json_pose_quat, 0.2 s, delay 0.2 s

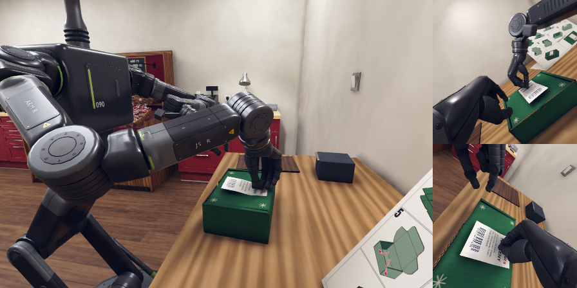R 541 -96 940, 1 1 -100, 27 96 1, 0, tips 12 47 122, 21 47 124, 3 49 124, -12 51 122, -28 53 109. L 434 -3 1004, 47 -17 -87, -83 23 -50, 6, tips 15 -32 125, 16 -62 126, 6 -44 74, -10 -41 66, -22 -39 59. Base. Camera 555 -633 1189, -20 95 -25, 98 21 -2
{"right": {"position": [0.541, -0.096, 0.940], "rotation": [0.003, 0.134, 0.991, 0.003], "gripper": 0.000, "thumb": [0.012, 0.047, 0.122], "index": [0.021, 0.047, 0.124], "middle": [0.003, 0.049, 0.124], "ring": [-0.012, 0.051, 0.122], "little": [-0.028, 0.053, 0.109]}, "left": {"position": [0.434, -0.003, 1.004], "rotation": [0.140, -0.581, 0.772, -0.219], "gripper": 0.006, "thumb": [0.015, -0.032, 0.125], "index": [0.016, -0.062, 0.126], "middle": [0.006, -0.044, 0.074], "ring": [-0.010, -0.041, 0.066], "little": [-0.022, -0.039, 0.059]}, "base": [0.000, 0.000, 0.000]}

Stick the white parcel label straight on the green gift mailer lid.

{"right": {"position": [0.540, -0.096, 0.931], "rotation": [-0.002, 0.134, 0.991, 0.000], "thumb": [0.020, 0.074, 0.106], "index": [0.019, 0.031, 0.116], "middle": [0.005, 0.041, 0.120], "little": [-0.027, 0.053, 0.109]}, "left": {"position": [0.441, 0.055, 1.035], "rotation": [0.079, -0.491, 0.856, -0.139], "gripper": 0.007, "index": [0.016, -0.062, 0.125], "ring": [-0.010, -0.040, 0.066], "little": [-0.021, -0.039, 0.059]}}
